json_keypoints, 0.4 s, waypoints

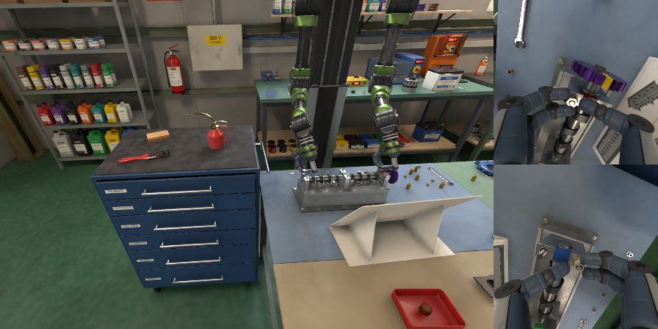R 491 -266 154, -1 0 -100, -91 -41 1, 14, tips 0 -16 129, 12 15 131, -12 15 131. L 492 104 154, -2 -1 -100, 96 28 -2, 7, tips 0 13 128, 12 -16 131, -12 -7 129. Base. Camera 1370 -577 802, -83 4 -56, 6 100 -2
{"right": {"points": [492.1, -265.8, 273.9, 507.0, -258.9, 153.8, 475.9, -272.9, 154.0], "thumb": [0.0, -16.0, 129.2], "index": [11.5, 15.3, 130.7], "middle": [-11.5, 15.3, 130.7]}, "left": {"points": [493.6, 104.6, 274.4, 504.7, 107.6, 154.2, 478.8, 100.1, 154.7], "thumb": [0.0, 12.8, 128.3], "index": [11.5, -15.5, 131.3], "middle": [-11.5, -7.1, 128.8]}, "base": [0.0, 0.0, 0.000]}

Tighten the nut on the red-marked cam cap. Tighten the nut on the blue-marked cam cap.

{"right": {"points": [488.0, -263.5, 275.6, 490.1, -245.8, 155.6, 485.3, -281.7, 155.7], "thumb": [0.0, -17.4, 129.4], "index": [11.5, 15.9, 130.7], "middle": [-11.5, 16.3, 130.7]}, "left": {"points": [488.3, 106.9, 276.2, 492.7, 124.0, 156.1, 483.5, 88.5, 156.3], "thumb": [0.0, 16.3, 129.3], "index": [11.5, -15.7, 130.2], "middle": [-11.5, -19.9, 130.8]}, "base": [0.1, 0.1, 0.000]}
